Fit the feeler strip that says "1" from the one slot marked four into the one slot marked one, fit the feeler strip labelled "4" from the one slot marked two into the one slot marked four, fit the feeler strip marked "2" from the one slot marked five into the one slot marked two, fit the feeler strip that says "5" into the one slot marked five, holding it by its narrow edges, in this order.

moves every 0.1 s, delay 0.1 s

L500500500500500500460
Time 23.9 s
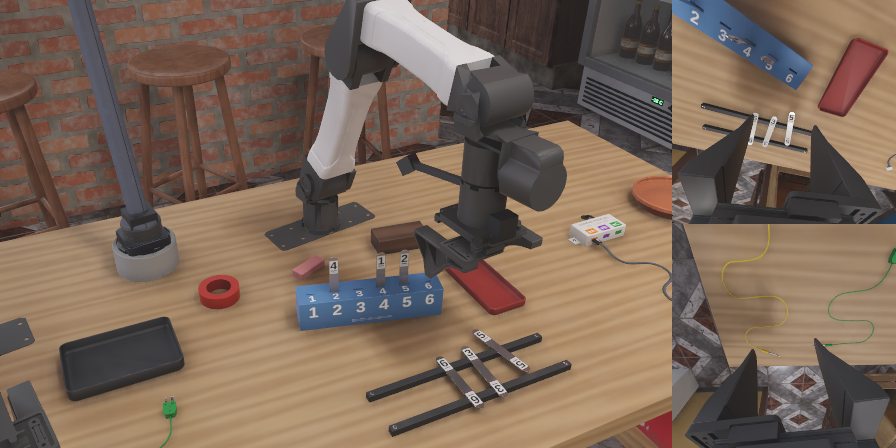C532 R416633354500600502583499555075 L539634436499600501583501555075

L497493501500502500460
L491481503499505499460
L479476508499510498478
L463478512498517497500
L451484516498522497500
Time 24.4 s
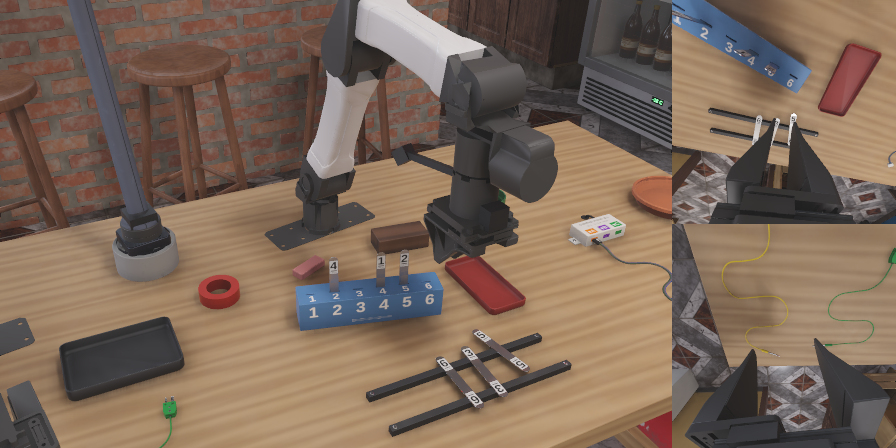C532 R416633354500600502583499555075 L533629438500600500588500547023

L446490522500524498500
L456497520500521499500
L471504515500514499500
L485507509500508499500
hold
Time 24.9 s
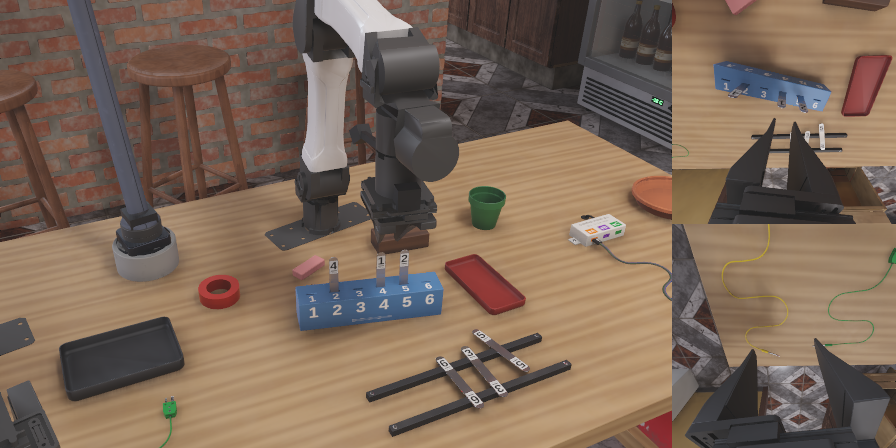C532 R416633354500600502583499555075 L517628444501600500597499524023

hold
hold
L500500501
L500505501499501500500
L501510502499500500500
L501515502498500500500
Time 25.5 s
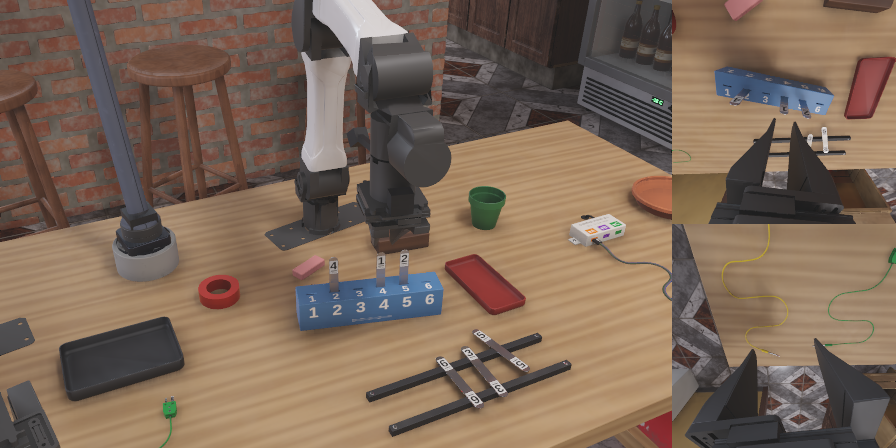C532 R416633354500600502583499555075 L517630445500600500597500523023

L501519502
L501525502500500501500
L501529502501500501500
L500527501
L500524501
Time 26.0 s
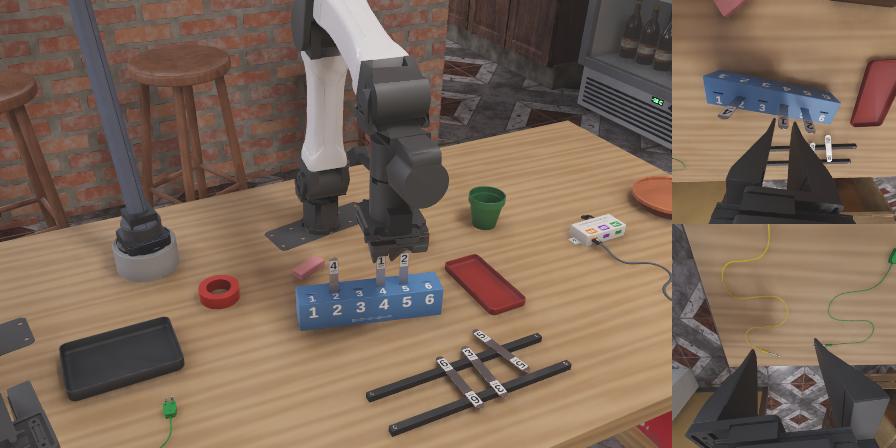C532 R416633354500600502583499555075 L517638445500600500597500523023

hold
L500510502502500501500
hold
L500505502501500501487
hold
